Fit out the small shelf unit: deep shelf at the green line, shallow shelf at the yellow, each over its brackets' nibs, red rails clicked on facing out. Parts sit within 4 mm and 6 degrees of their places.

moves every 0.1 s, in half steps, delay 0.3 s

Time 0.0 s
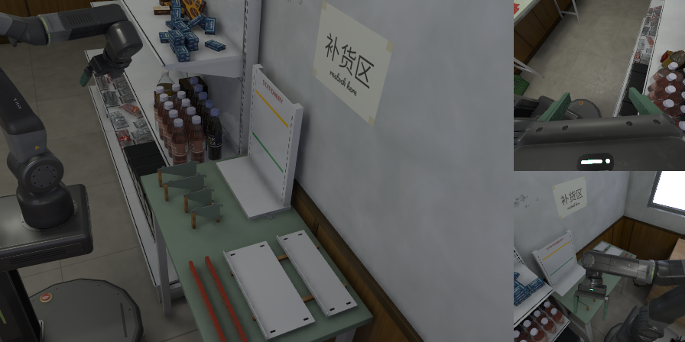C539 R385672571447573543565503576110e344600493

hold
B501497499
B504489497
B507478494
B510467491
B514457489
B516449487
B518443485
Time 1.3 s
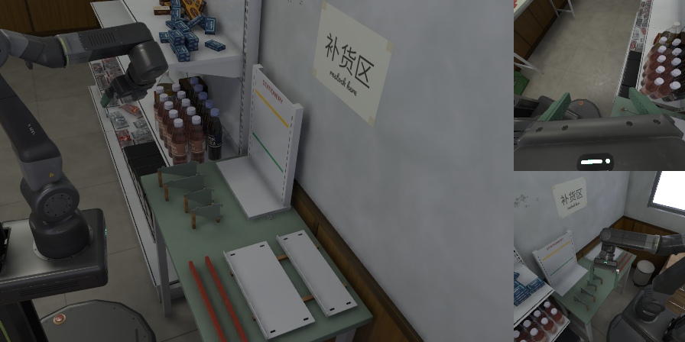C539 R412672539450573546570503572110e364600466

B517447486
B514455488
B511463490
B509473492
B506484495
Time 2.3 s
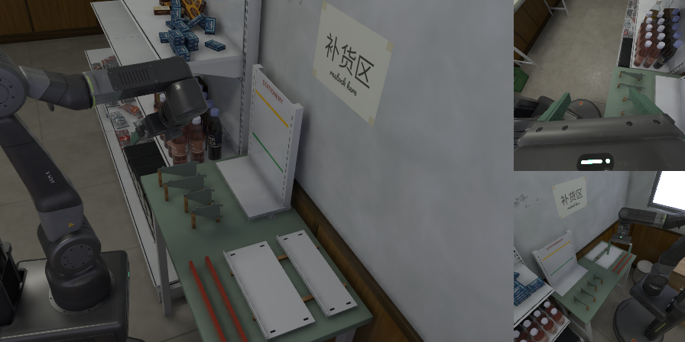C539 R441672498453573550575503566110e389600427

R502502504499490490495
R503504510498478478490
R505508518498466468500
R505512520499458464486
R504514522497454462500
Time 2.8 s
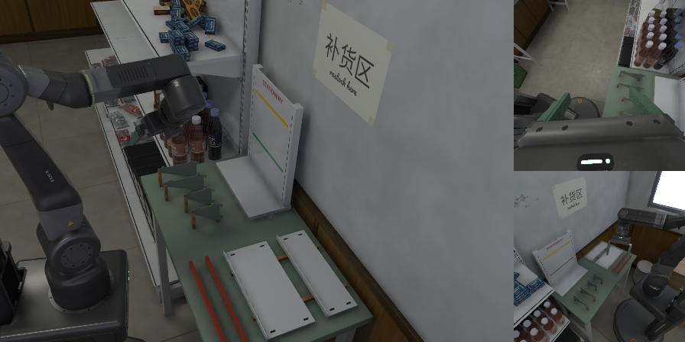C539 R441672499455576547572500570110e389600427

R506514525495450460495
R506516527495448460500
R506518527495448460495
R506518527495448462500
R506518527495446464495
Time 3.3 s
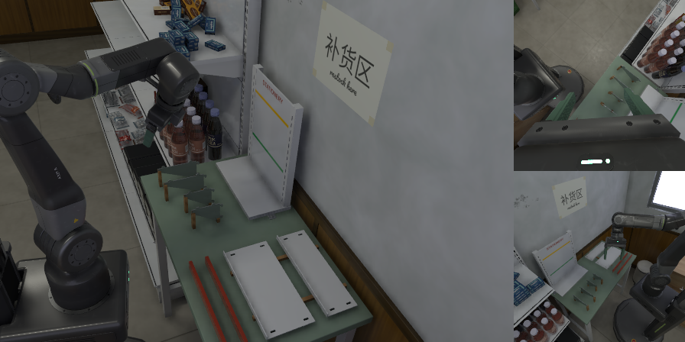C539 R442675505468591528534483593091e394600427

R506520527493446465500
R506518527491446465496
R506518527490444467500
R506520527488444467495
R504520528488444467500
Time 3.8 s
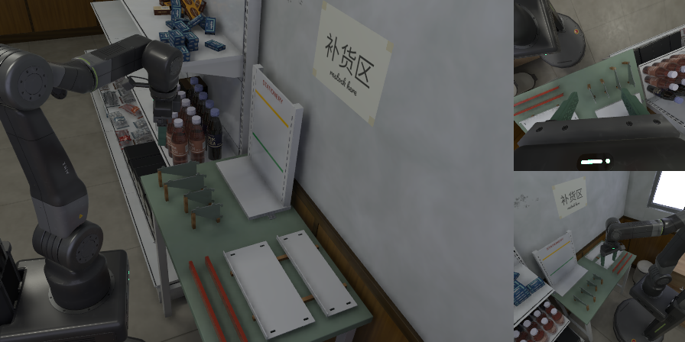C539 R444680512491599512480487597077e398600430

R504520528486444469495
R504520528484446471500
R504520528484446471495
R502522530482444471500
R502522528480444472496
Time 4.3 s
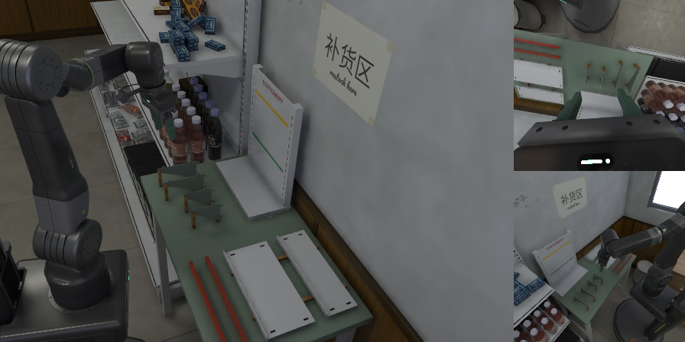C539 R445686520518598502433511573067e401600437

R502522530478444472500
R502520528480448474500
R501512516487468485500
R502504504
hold
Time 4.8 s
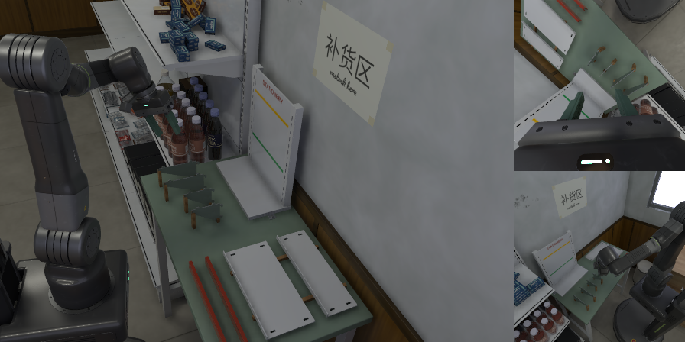C539 R446691529543590500413541527058e401600447

hold
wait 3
R500498496
hold
hold
hold
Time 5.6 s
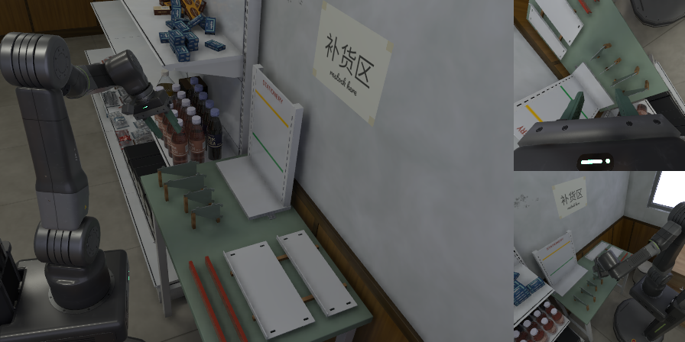C539 R446693530546589501413545517058e401601449

R501510512489478489495
R500520526478454478490
R498526532472446474500
R498524532472446474485
R498526532472446476500
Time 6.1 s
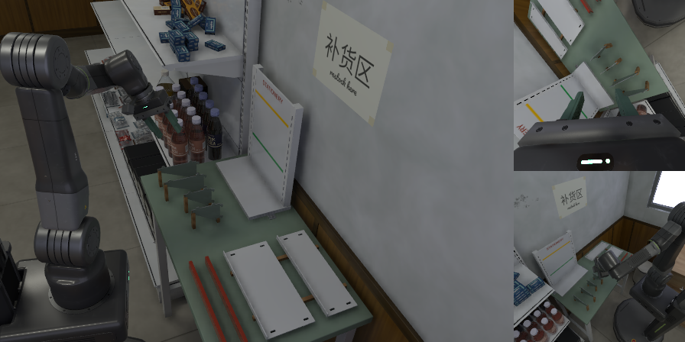C539 R446693531549587501413548511058e401601450

R496528532470446478497
R496530532468448478500
R496530534468448478500
R494532534468448478500
R494534532468448478500
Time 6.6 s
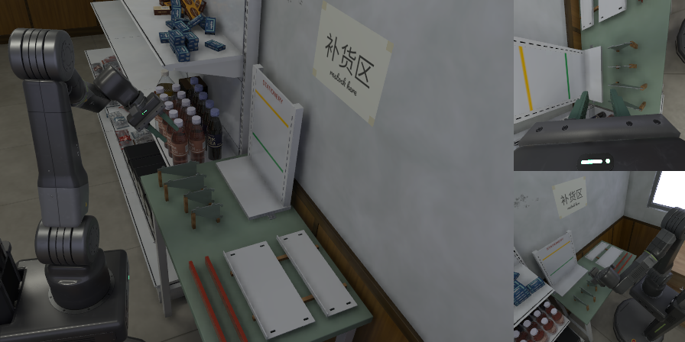C539 R445699539564576507431561461040e399603462

R492536531466450477500
R492538533465450479500
R489542535465450479500
R489546535463450481500
R488552533461450481500
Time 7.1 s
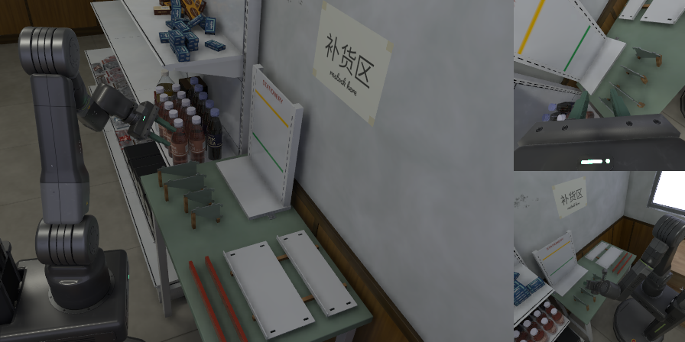C539 R443709549574564519478550416040e397607474

R488556533463452481500
R488564531467458486500
R488568527471468490500
R491562519480482495500
R493550512488492497500
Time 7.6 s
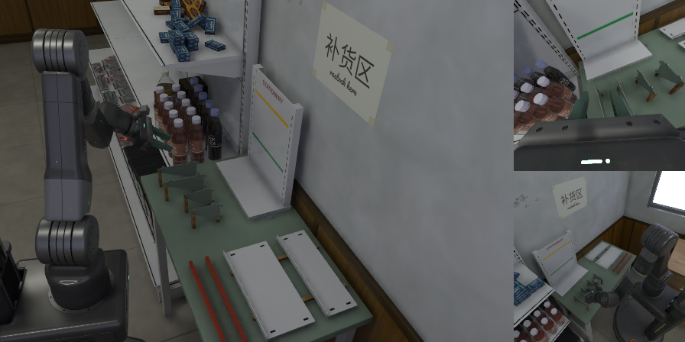C539 R440721558574560531523521405040e397614488

R498528504
hold
hold
hold
R508518501
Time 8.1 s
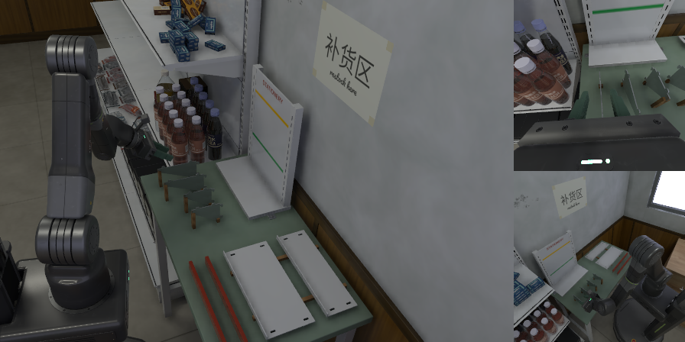C539 R437737564572561533542499409040e397622501

R516538503
R522552506
R524556506500500502500
R524554506
R522546506
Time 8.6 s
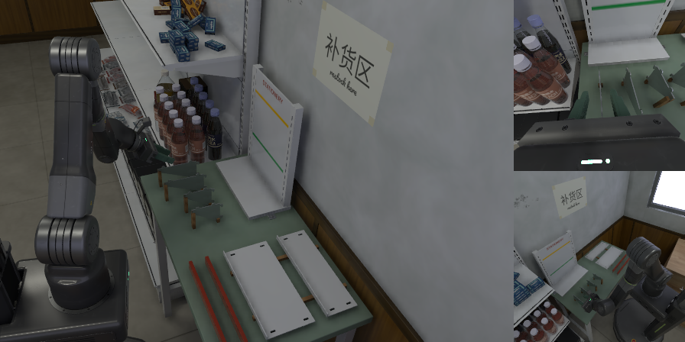C539 R439741565572561533542500409040e398625504

R516534505
R512522503
R506512500
hold
hold
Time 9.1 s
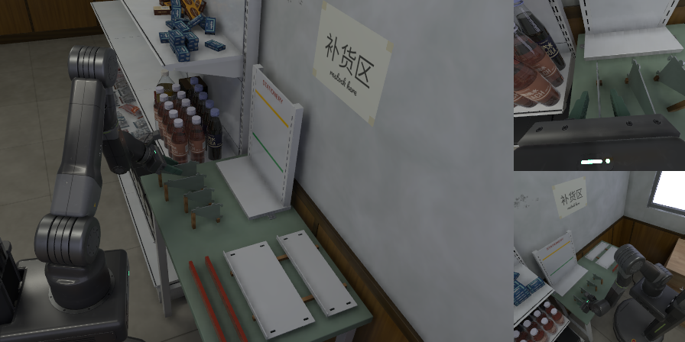C539 R444753566571562533542500409040e404634513

R500498498500500500460
hold
hold
hold
hold
hold
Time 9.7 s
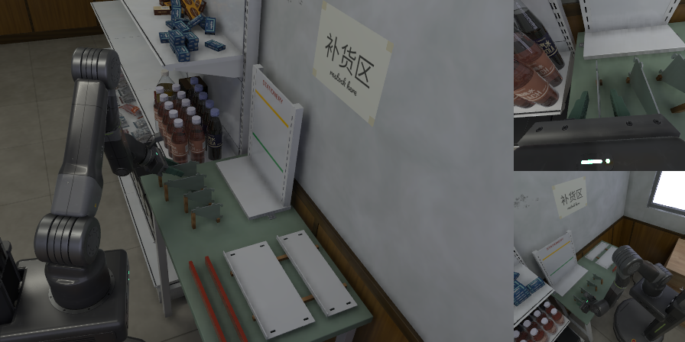C539 R445756567571562533542500409030e405635515

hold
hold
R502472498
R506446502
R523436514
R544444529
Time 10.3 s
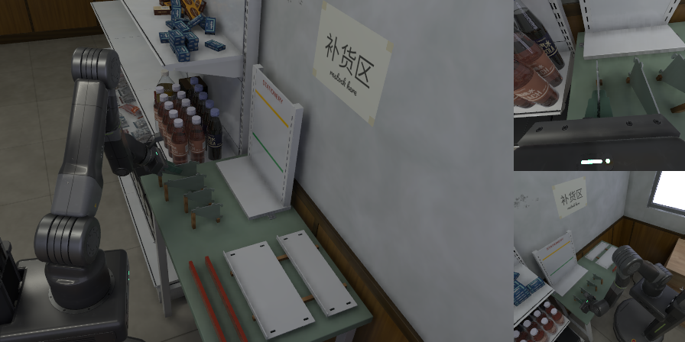C539 R445755567571562533542500409002e405635515

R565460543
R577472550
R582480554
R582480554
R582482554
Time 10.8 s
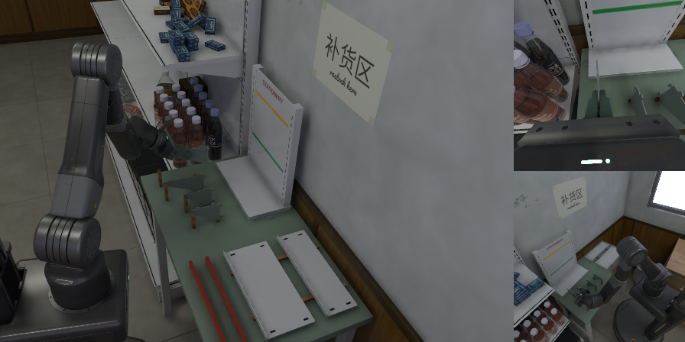C539 R456742574571562533542500409002e408628508

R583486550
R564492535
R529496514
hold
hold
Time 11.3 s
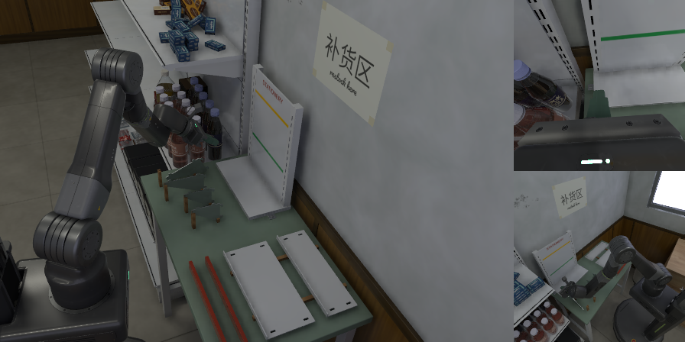C539 R478738589571562533542500409000e419633511

R473502484500502498530
R444506468502502496500
R417508456502502496500
R407510449502504496500
R409512451502504494500
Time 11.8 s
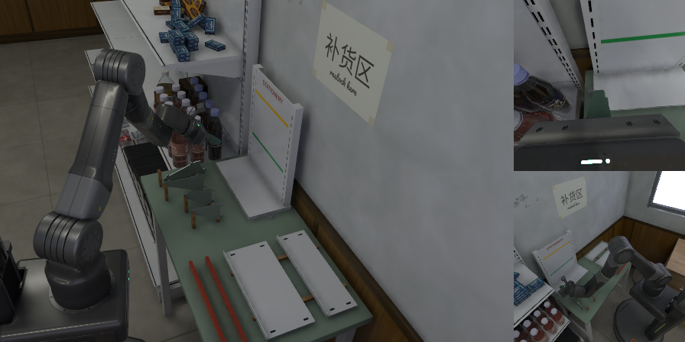C539 R476739588572561532541500409000e420634511

R419514456502504496500
R440518466
R460518477500502500500
R481512489
hold
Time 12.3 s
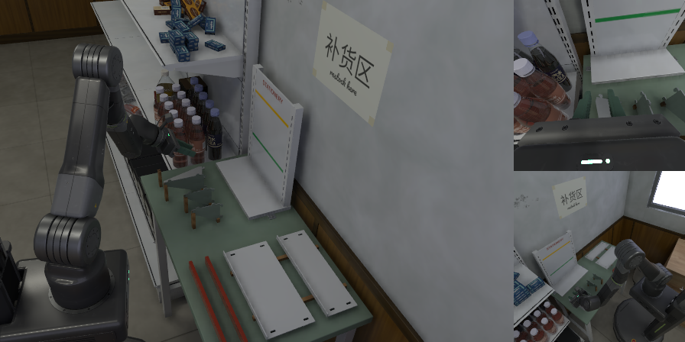C539 R454742576575558532539500408030e408631510

hold
hold
R506504498499502508540
R510508499497504518540
R516512497494508526540
R516514497494510530540
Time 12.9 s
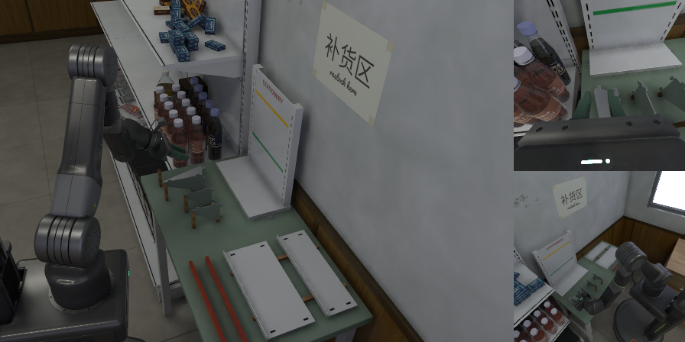C539 R450744574575558531538500408030e404631511

R516514497494510532540
R516512497494508532538
R516512497494508532500
R516512497494510534500
R516514497494510534500
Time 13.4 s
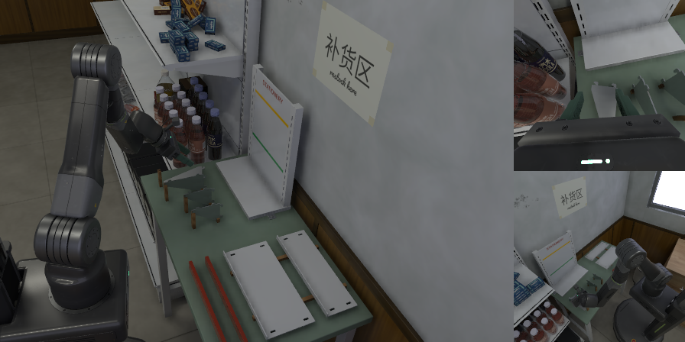C539 R454748574562575523531504405070e408630509

R514514497494510534500
R514512497494510532500
R512510497494510532500
R510510497494508530500
R510510499494508528500
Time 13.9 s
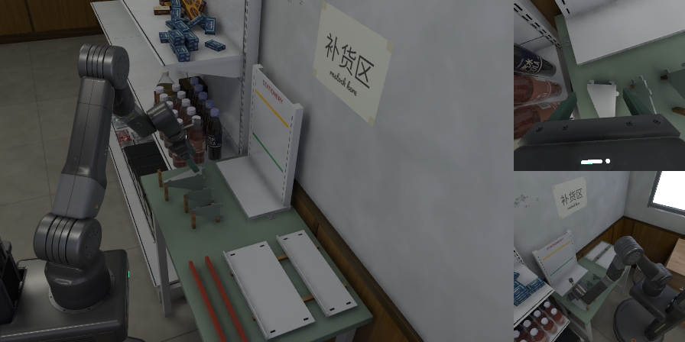C539 R458751574538591514522506403087e413630509

R508506499494506522500
R504502498497504514500
R500500496500502506500
hold
hold
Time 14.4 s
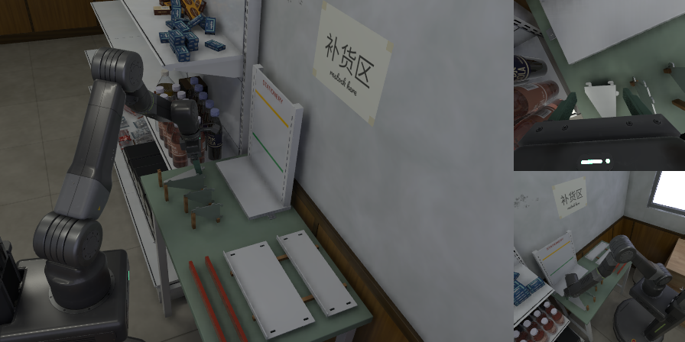C539 R461754574515599507513505401087e420633510

hold
R504524500
R506546500
R506548500
R504534500
R502518500
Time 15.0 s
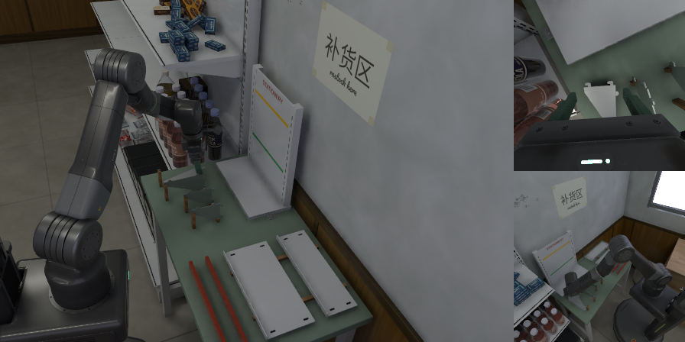C539 R461755574512599507512506401087e421634511

hold
hold
R498496498500500500460
R498498498500500500460
R500498498500500500460
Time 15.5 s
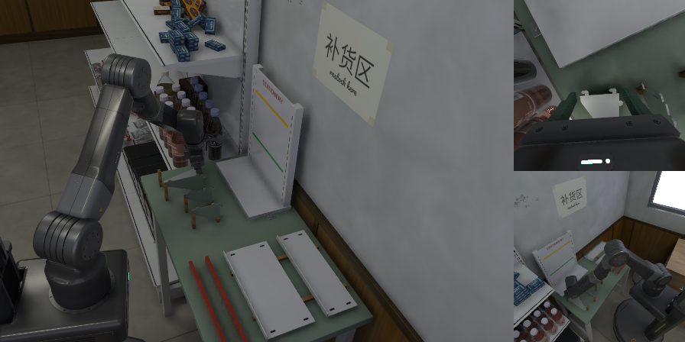C539 R463764574512599507512505401087e423639515

hold
R500498498500500500460
R498498498500500500490
R498498498500500500490
R500498498500500500490
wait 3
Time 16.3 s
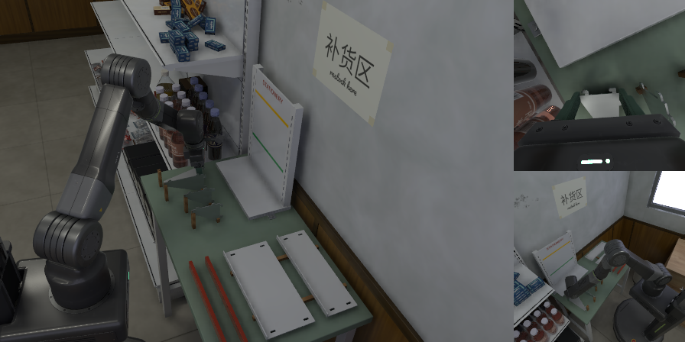C539 R463764574512599506512505401071e423639515

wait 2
R502468500
R506434500
R508410501
R506404494500502500500
R502412474500508502500
R498426448500512504500
R490440423498518506500
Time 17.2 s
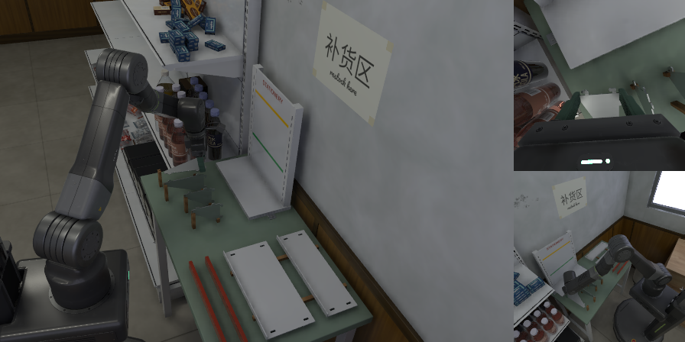C539 R464751575512599507512505401071e422634510

R483450406498522506500
R472474396498524506500
R460496395497526508500
R451520398497526508500
R447534404497524508500
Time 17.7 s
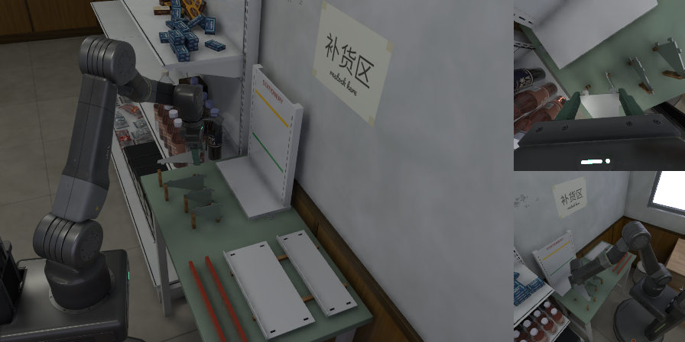C539 R462734557510599505497505400071e419620494

R446542410497524508500
R448546416497522508500
R459556435498518506500
R471568456500514504500
R486580477500512504500
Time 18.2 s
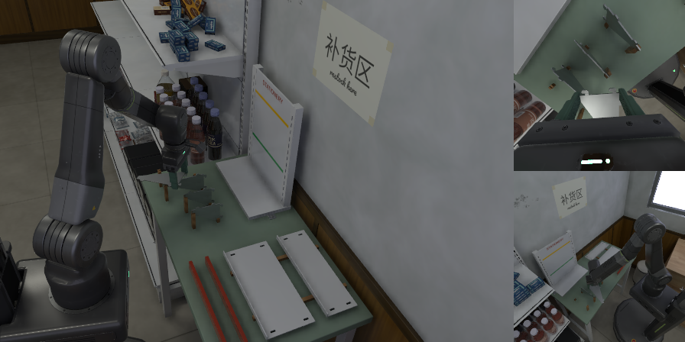C539 R450740534504600502475503403071e415612482

R495582490500510504500
R500568498
R500546498500504502500
R500522498
hold
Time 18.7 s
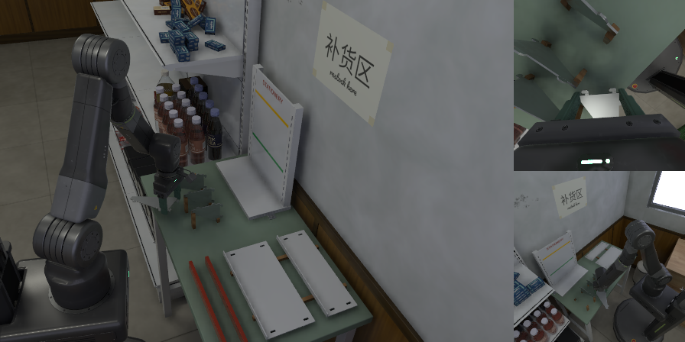C539 R444761524500600500462500407071e417618492

hold
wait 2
R500500498
R500504500
R498508500502500500500
R498510500
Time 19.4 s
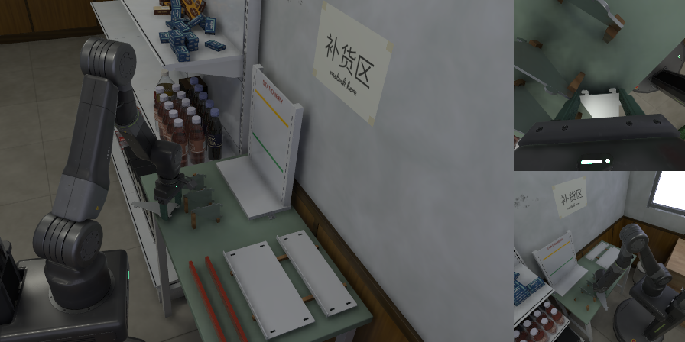C539 R444766524499600500461500408071e419622497

R498510498
R500508498
R500506498
hold
hold
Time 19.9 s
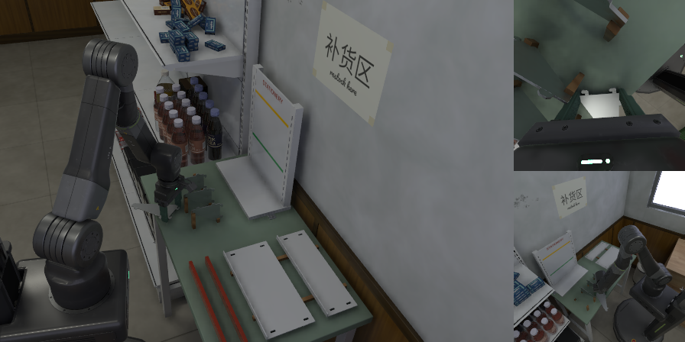C539 R443768524500600501461500408071e419623499

R500498498500500500500
hold
hold
hold
R500500498500500500514
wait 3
R500494500
R500472500502500500500
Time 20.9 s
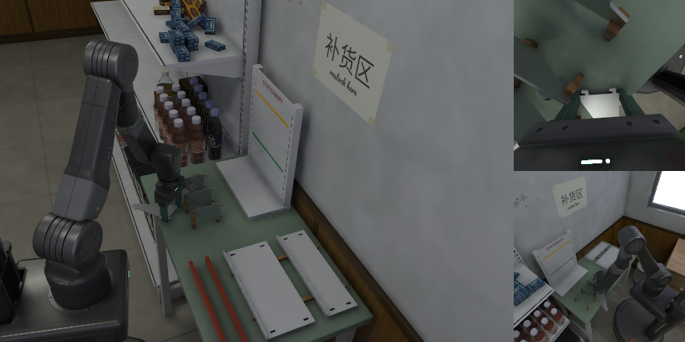C539 R444768524500600500461500408071e420624500

R498448498502500498500
R492440493495504490500
R485446491486510477460
R477464488478516466460
R475480486475520458460
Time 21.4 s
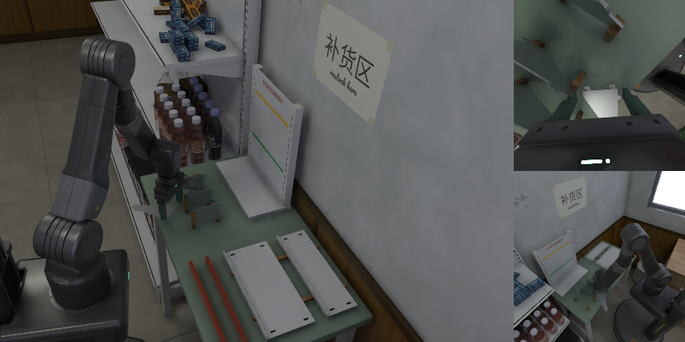C539 R444763524500600501461501408085e418620495

R473488486475522454500
R471490486479522452460
R467494490490522449468
R464500493502520448500
R464506497518514451500
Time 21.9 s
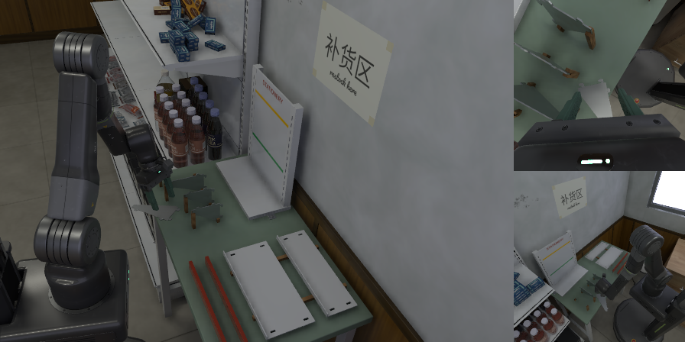C539 R438754521529593480448498415058e404618495

R466512500529510454500
R470516502537506457500
R471516506541502461500
R473518508545500463500
R473518508547498465500
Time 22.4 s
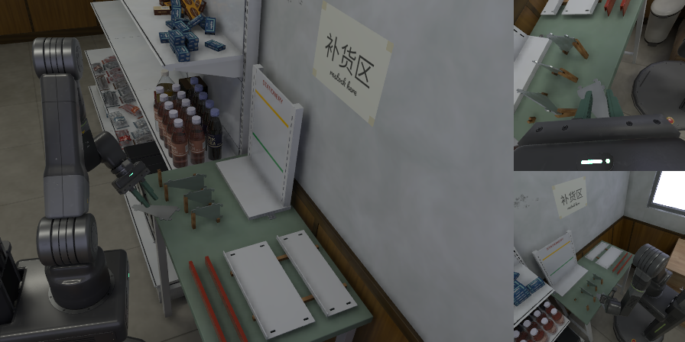C539 R428755521564573478441530425026e385626504

R475518508547496467500
R475518506548494469500
R475518506548494469500
R475516506549494467500
R473514506547494467500
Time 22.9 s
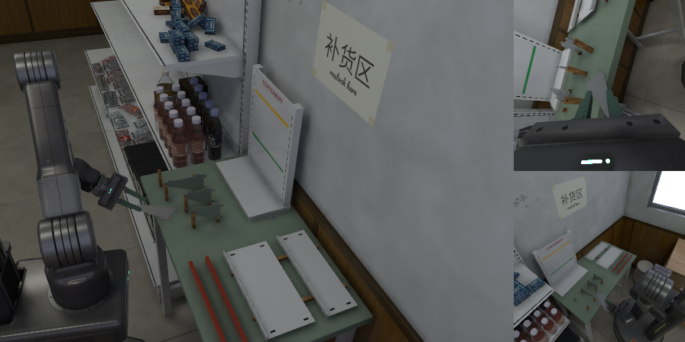C539 R421759523586550504460574446026e367640512

R473514506546492469500
R482516505542494473500
R492518505536496477500
R510518507523498486500
R524518506
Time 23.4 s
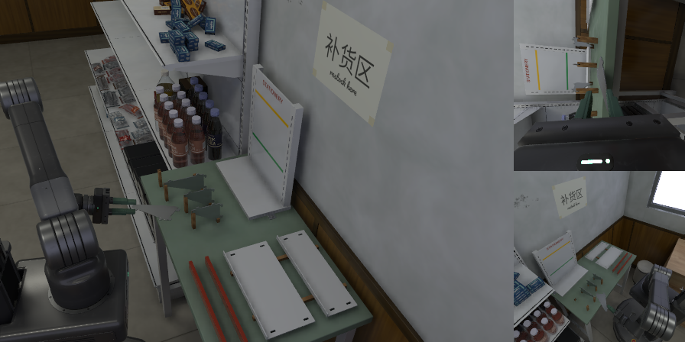C539 R413764525595516525488598482025e347665519

R522512504502500498500
hold
hold
hold
R520500505
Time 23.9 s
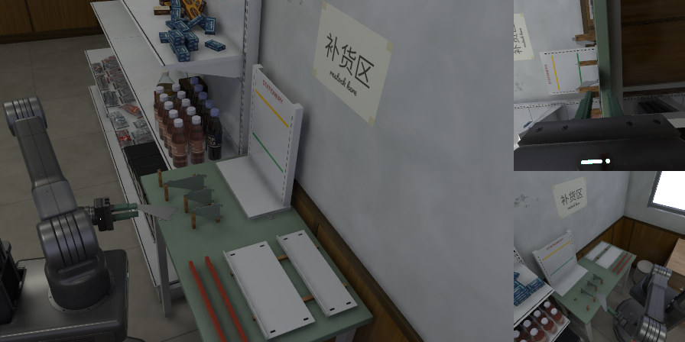C539 R415768527596500529500600500026e345680524

R535500511500504500500
R541500511
R535500509
R530498506
R522500504
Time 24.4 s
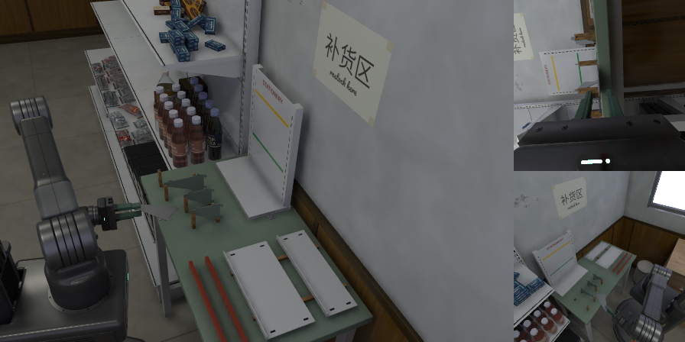C539 R418768528596499528501600500026e350680527

R512500501
hold
hold
R500498498500500500474
hold
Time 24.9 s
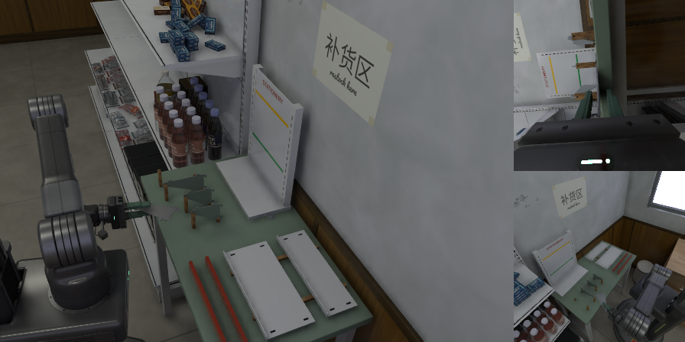C539 R425768530596499527501600500026e359681531

hold
R502500500
hold
hold
hold
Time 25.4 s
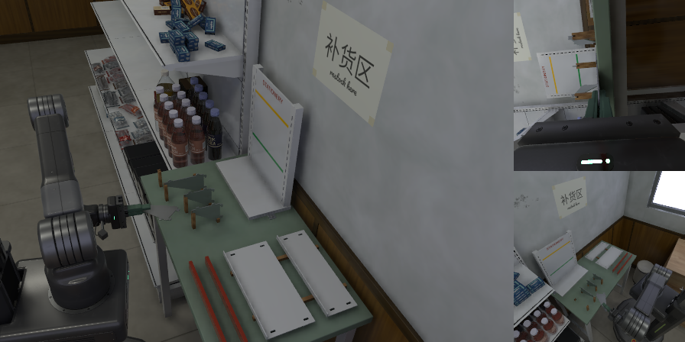C539 R425768530596499527501600500002e359680531

R498470496
R492440495
R488418497494498502500
R488410503488494499500
R489404513476490498500
R490406523464486499500
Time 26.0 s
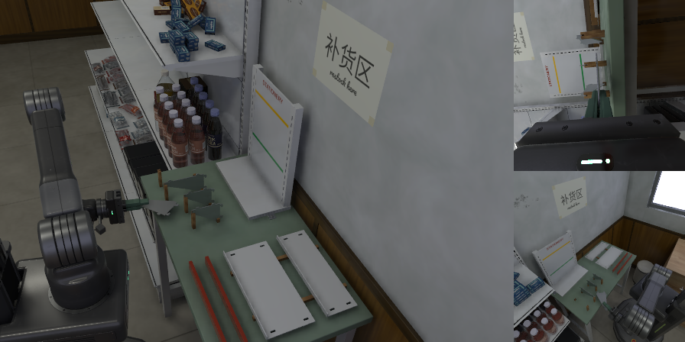C539 R424760530596500527500600500002e358674529

R503416536454482501500
R521432548450478500500
R542454559448476498500
R555472568448476498500
R567488573448478500500
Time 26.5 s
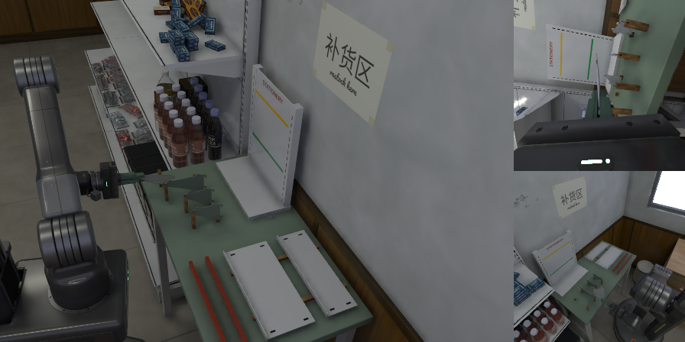C539 R421738535593509536501596474002e366643514

R573496576448478500500
R577504576448478500500
R579510576450478500500
R581514574452478500500
R581514572452478500500
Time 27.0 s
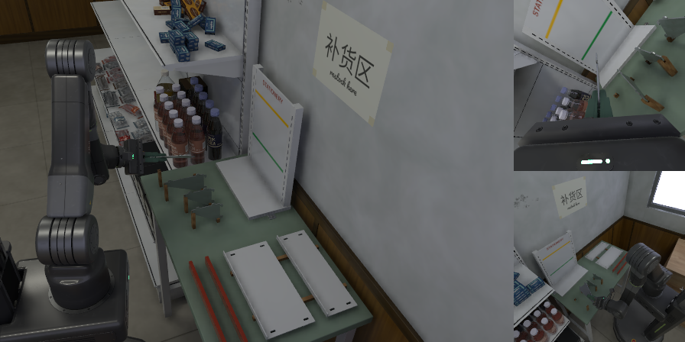C539 R438731555584531545512570430002e393627506

R581514572452480500500
R579516572452480500500
R581516570454480501500
R581514566458482501500
R580512558466486500500
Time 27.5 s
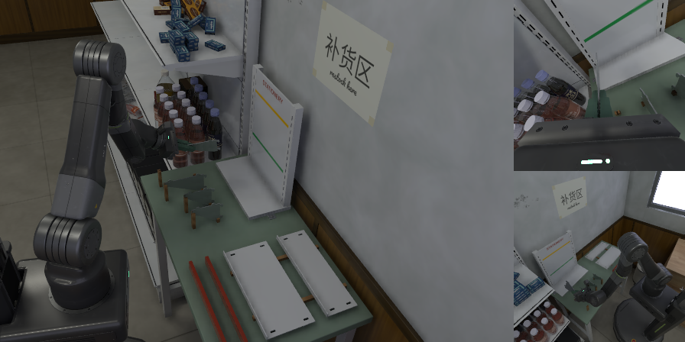C539 R459735575575551542528533410002e411626504

R575510546474488500500
R562508531482492499500
R543504519490496499500
R522502508
R506500500498500500500
